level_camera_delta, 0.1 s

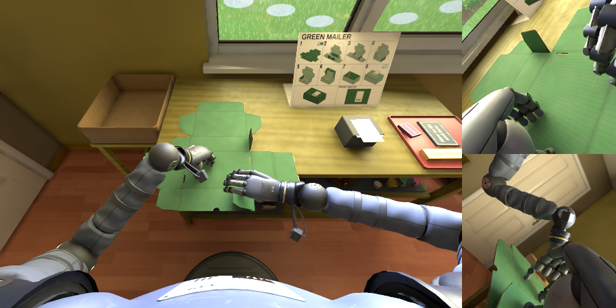R 13 533 241, -62 71 34, -75 -66 -1, 48, tips 14 16 124, 21 79 125, 4 79 125, -12 80 122, -27 82 109. L -96 569 339, 0 100 0, -55 0 -84, 49, tips 15 -16 124, 21 -80 126, 4 -78 125, -12 -80 122, -28 -82 109. Base. Head 0 54. Camera 587, 0 81 58, 100 0 0

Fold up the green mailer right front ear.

R490516501500499499499t501501501r500500500l500500500 L498511498498500501508t499506500i500499500m500497501r500500500l500500500 B500500500
